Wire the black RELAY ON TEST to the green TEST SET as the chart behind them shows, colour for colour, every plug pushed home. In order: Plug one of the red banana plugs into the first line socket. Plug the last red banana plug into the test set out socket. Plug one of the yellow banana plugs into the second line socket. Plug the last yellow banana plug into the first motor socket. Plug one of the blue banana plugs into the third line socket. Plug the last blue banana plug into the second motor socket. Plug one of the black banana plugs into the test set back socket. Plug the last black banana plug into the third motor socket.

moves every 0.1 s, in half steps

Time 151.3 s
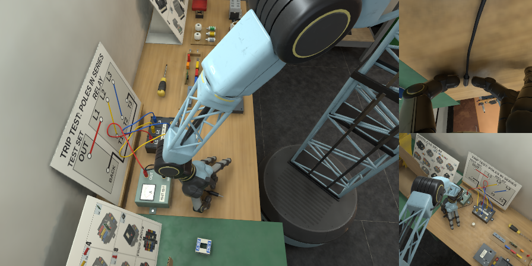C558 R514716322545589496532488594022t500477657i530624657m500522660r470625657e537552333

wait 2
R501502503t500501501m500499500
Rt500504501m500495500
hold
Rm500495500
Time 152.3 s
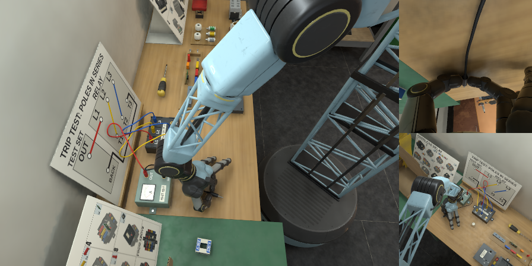C558 R514716322545589496532488594007t500482657i530624657m500513660r470625657e537552333

Rt500504500m500495500
Rt500499500m500499499r500499501
R502500501t500501499i500498502m500496497r500497503
R502488501i500497503r500495505
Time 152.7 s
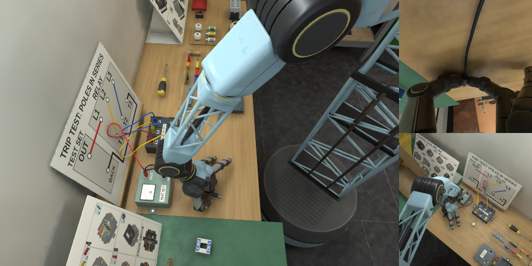C558 R514716322545589496532488594006t500483658i530624658m500512660r470623658e537552333

R499474502502498501500t500503499i500496504m500495498r500494505
R495452509504494508500i500495505m500495498r500496503
R491434514504488512500t500504498i500492506m500494497r500497502
R488414523506482519500t500505498i500494505m500493497r500494504
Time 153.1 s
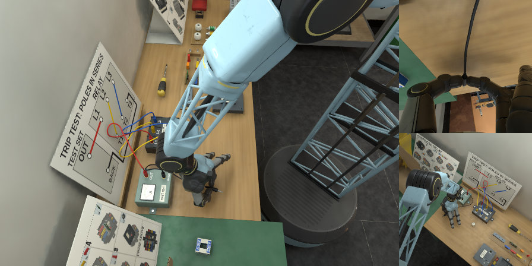C558 R513705324539592500527488595005t500483658i530616664m500512660r470618663e537541331

R485404531508478526500i500496503m500492496r500492506
R484406547510472533500t500506497i500495504m500491496r500492505
R486420565510462539500i500497502m500490495r500493505
R487436582506456544500t500507496m500489494
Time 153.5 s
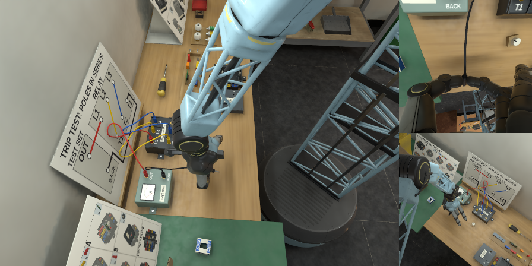C558 R509688336514598511508488599005t500483658i530612667m500511660r470609669e541515325

R488456591502458543500r500498501
R489470595499460542500t500508496i500499500m500488493
R486482590493464538500i500498501m500487493r500501499
R482486578488472534500t500509495i500497502m500486492e470476627
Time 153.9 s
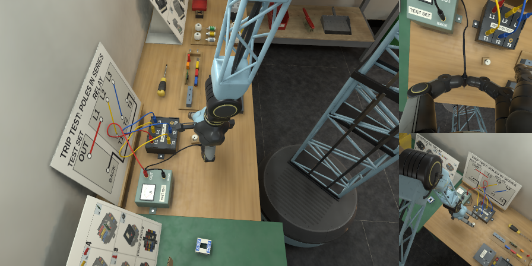C558 R506682354483598508484489598005t500483658i530610668m500511660r470607669e539501338

R478490571485478531500i500497502e472490626
R476490566483478532500t500510494m500485491r500499501e477502617
R467490567479478537500e479514626
R455490569472476545500t500511494i500498501m500483490r500498501e479536630
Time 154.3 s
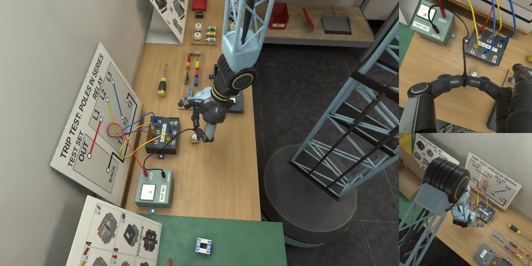C558 R499679367460591492470496595005t500483658i530608670m500511660r470607670e535500362

R447492571469476549500e482556635
R443496563466476550500t500512493i500497502m500482489r500498501e486572641
R436500557466476550500e494588650
R440508553466478550500i500497502m500481488r500497502e500612644
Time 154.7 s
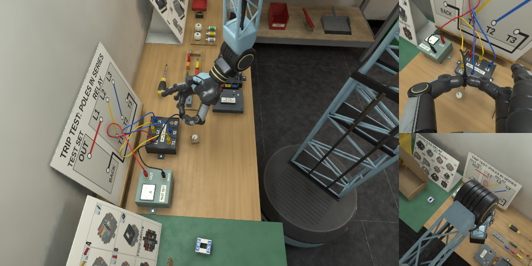C558 R486678378437569465454503589004t500483658i530605671m500511661r470605671e532513388

R443518555468478550500t500513492i500497501m500480487
R456536548473478548500e518640627
R466554543480482540500t500514491i500498501m500479486r500497501
R480560535486488529500
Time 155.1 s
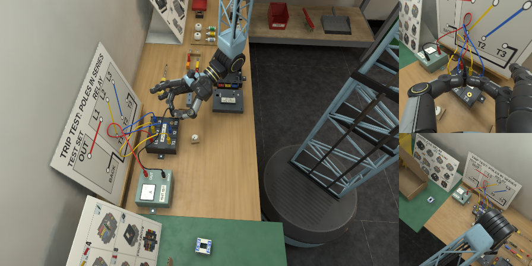C558 R477685387427542446441501581004t500483658i530602673m500511660r470601673e535538412

R487556525489492520500t500515490i500497502m500478485r500497501
R493540515494496513500
Ri500497502m500476484r500498502
hold
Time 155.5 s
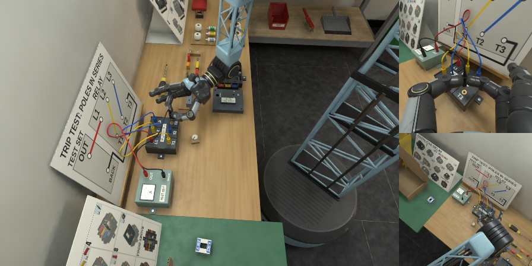C558 R475691390426534442439500579004t500483659i530599674m500511661r470600674e538553417

Rt500513492i500496501m500480488r500496502
Rt500510494i500496502m500486492r500494503
Rt500508495i500496501m500488493
hold
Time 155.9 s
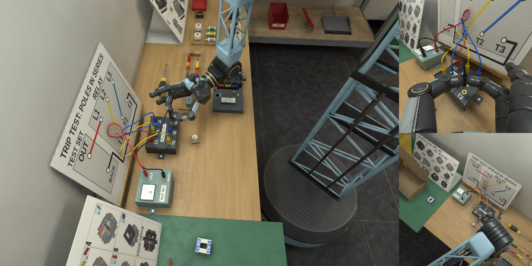C558 R476691390426534443439500579005t500483659i530595676m500511661r470594677e538553417

Rr500499500
hold
hold
R501508503497500503500
R503514505494500504500
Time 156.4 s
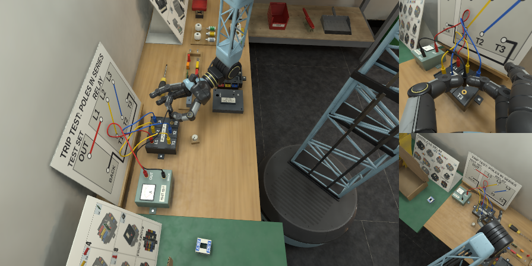C558 R476692390425533442439500579005t500483659i530594676m500511661r470593677e538554417

R504518506494500506500t500509494i500501500m500486492r500501500
R503516505494500506500m500487493
R502514501
R496512499
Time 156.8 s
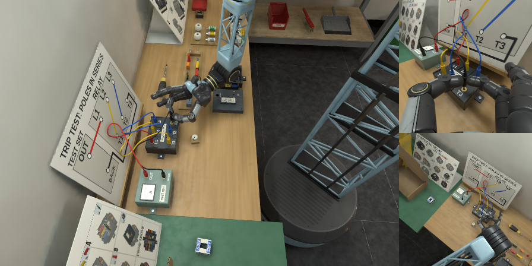C558 R476695390424528441439501579005t500483658i530595676m500511661r470595677e540561419

R497512497t500508495m500487492
R499514497
R500514500
R502516501
